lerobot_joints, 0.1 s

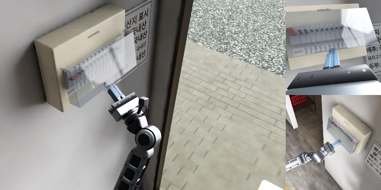R joints -2 72 36 107 14 -64 141, 934 -255 1492, 89 -18 42, -20 -98 1, 0. Torso joints 324. Camera 428 329 2133, 40 -63 -66, -82 -57 6
{"j1.pos": -2.4, "j2.pos": 72.0, "j3.pos": 36.2, "j4.pos": 106.7, "j5.pos": 14.3, "j6.pos": -63.8, "j7.pos": 141.1, "grip.pos": 0, "t1.pos": 323.5}

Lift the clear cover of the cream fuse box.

{"j1.pos": -2.2, "j2.pos": 73.2, "j3.pos": 36.0, "j4.pos": 109.1, "j5.pos": 13.4, "j6.pos": -67.2, "j7.pos": 141.9, "grip.pos": 0, "t1.pos": 323.7}
